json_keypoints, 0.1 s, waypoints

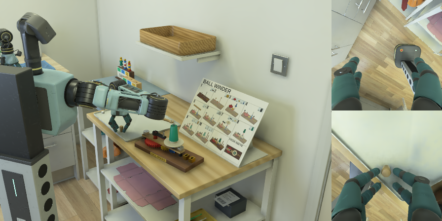R 354 -219 832, 1 1 -100, 25 -97 0, 26, tips 19 -22 131, 19 21 130, -19 21 131, -19 -21 130. L 302 370 1046, 0 0 -100, 0 -100 0, 112, tips 19 66 131, 19 -66 131, -19 -66 131, -19 66 131. Base. Camera -1065 -976 1620, 86 31 -40, 34 -94 0
{"right": {"points": [353.2, -219.6, 952.4, 348.7, -196.7, 832.5, 360.0, -241.2, 832.3], "thumb": [18.6, -21.6, 130.7], "index": [18.6, 20.5, 130.4], "middle": [-18.6, 20.6, 130.6], "ring": [-18.6, -20.6, 130.5]}, "left": {"points": [302.2, 370.4, 1166.2, 302.0, 304.5, 1046.3, 302.0, 436.2, 1046.2], "thumb": [18.6, 66.1, 131.0], "index": [18.6, -66.1, 131.1], "middle": [-18.6, -66.1, 131.1], "ring": [-18.6, 66.1, 131.0]}, "base": [0.0, 0.0, 0.000]}

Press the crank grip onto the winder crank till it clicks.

{"right": {"points": [354.1, -218.3, 952.4, 350.6, -202.2, 832.4, 358.3, -234.3, 832.4], "thumb": [18.6, -12.5, 131.4], "index": [18.6, 14.7, 130.9], "middle": [-18.6, 13.2, 131.2], "ring": [-18.6, -13.2, 131.1]}, "left": {"points": [302.3, 370.1, 1166.3, 302.3, 304.3, 1046.3, 302.3, 436.0, 1046.4]}, "base": [-0.1, -0.2, 0.000]}
